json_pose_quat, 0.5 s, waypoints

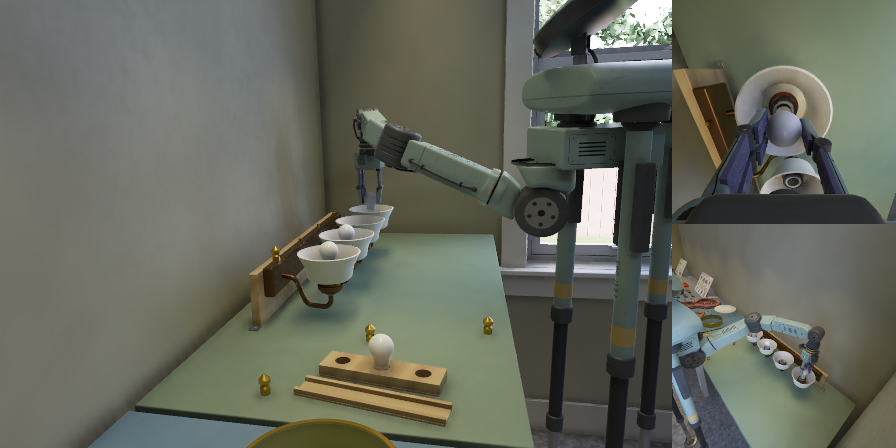R 568 -505 187, 0 0 -100, -93 38 0, 40. Base. Camera 678 1121 454, 0 -98 -21, -100 1 -5
{"arm": {"position": [0.568, -0.505, 0.187], "rotation": [0.001, 0.559, -0.829, 0.000], "gripper": 0.040}, "base": [0.000, 0.000, 0.000]}

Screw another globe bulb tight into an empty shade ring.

{"arm": {"position": [0.568, -0.505, 0.166], "gripper": 0.038}}
